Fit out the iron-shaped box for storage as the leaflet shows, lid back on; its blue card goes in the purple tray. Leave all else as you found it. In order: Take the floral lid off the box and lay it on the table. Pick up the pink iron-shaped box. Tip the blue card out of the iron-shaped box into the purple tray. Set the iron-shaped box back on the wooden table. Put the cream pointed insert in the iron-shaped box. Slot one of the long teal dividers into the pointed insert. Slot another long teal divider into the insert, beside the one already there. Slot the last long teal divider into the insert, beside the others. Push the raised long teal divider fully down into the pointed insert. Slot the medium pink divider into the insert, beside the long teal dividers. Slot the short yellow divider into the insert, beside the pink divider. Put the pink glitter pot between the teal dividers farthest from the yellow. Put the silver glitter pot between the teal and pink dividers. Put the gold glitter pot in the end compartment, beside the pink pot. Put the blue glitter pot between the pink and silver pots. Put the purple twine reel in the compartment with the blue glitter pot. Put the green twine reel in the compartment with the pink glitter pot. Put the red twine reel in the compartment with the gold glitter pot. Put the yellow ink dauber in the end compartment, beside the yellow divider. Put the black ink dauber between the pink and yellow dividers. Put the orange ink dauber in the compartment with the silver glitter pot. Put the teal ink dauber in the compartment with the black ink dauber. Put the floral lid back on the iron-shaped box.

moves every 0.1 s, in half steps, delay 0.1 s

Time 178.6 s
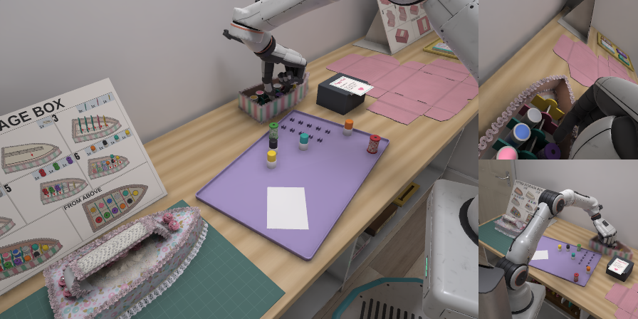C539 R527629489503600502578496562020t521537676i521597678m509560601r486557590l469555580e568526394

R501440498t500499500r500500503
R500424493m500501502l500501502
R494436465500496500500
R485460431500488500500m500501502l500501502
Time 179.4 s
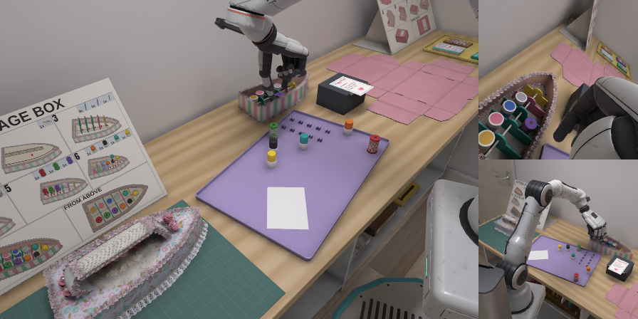C539 R522616468502600503570496571021t521536676i521597678m509561606r486557594l469556584e574512380

R482522410498484499500
R484522418497486501500
R489524440497490501500
R495524463497494501500
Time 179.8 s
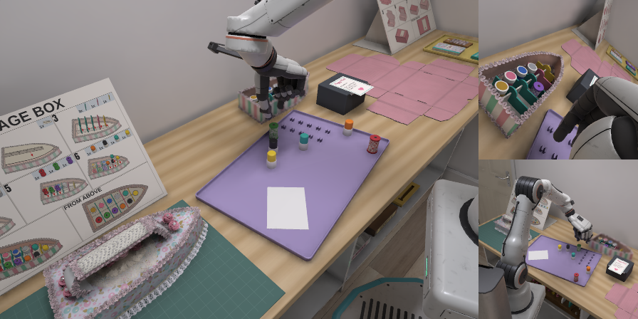C539 R518622449502600504561496579022t521536676i521597678m509561606r486557594l469556584e576506370

R499514483
R502504494
hold
R503498499500500500500
hold
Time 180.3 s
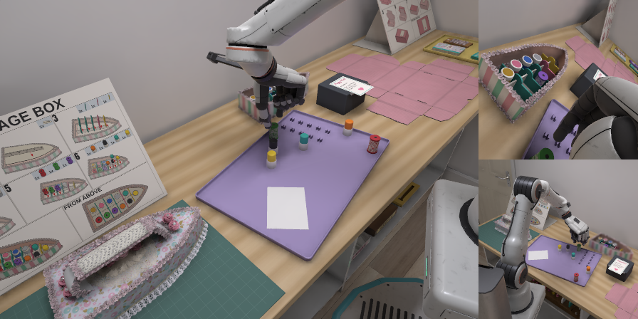C539 R518625446502600503560496580022t521536676i521597678m509561606r486557594l469556584e575506368

hold
R502506501
R502518501
R504524500
R504522500
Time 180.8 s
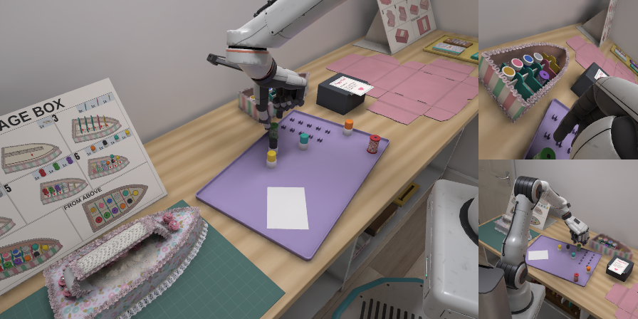C539 R518626446502600503560496580022t521536676i521597678m509561606r486557594l469556584e574507369

R503514499
hold
hold
hold
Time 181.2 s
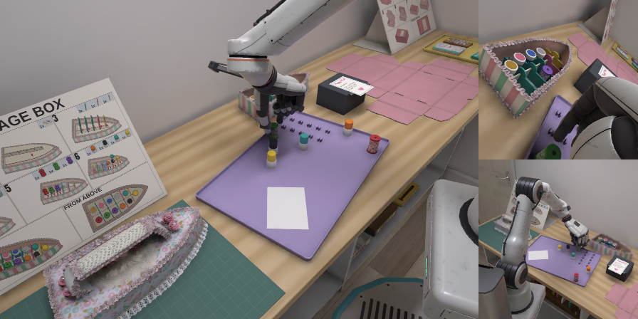C539 R518630446502600503560496580022t521536676i521597678m509561606r486557594l469556584e573508370

Ri500499500
Rt500506500i500493500
Rt500503500i500496500
Rt500504499i500496499m499500499r500500498l501500499
Rt500501500i500497500m499500500r500500499l501500500
